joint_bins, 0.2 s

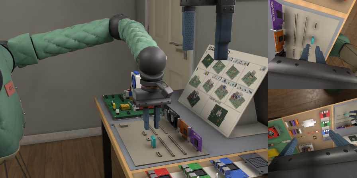R joints 0 113 19 105 -63 101 -158, 576 -592 362, 0 0 -100, 0 100 0, 110. L joints 102 4 -97 102 -79 82 6, 591 -257 72, 0 1 -100, -100 0 0, 22. Torso joints 497. Base. Camera 324 -1054 435, 25 93 -28, 96 -26 -2

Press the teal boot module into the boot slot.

128 128 128 128 128 128 128 255 127 125 128 124 128 128 127 50 128 128 128 128
